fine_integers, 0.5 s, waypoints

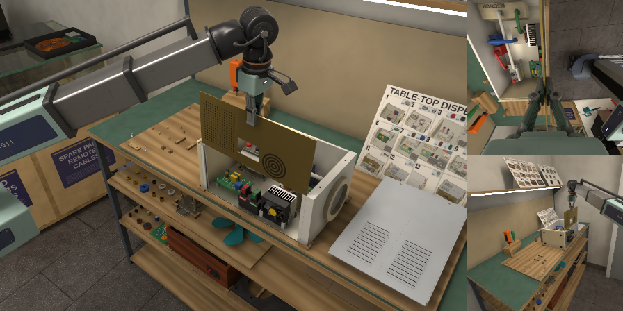R 607 -451 344, 0 5 -100, -100 0 0, 2. Base. Camera -33 -926 829, 61 52 -60, 63 -77 -2
60679,-45074,34383,-21994,21948,481,181,0,0,0

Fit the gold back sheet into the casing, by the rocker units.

60713,-44804,33249,-22099,22065,239,21,10,0,-1
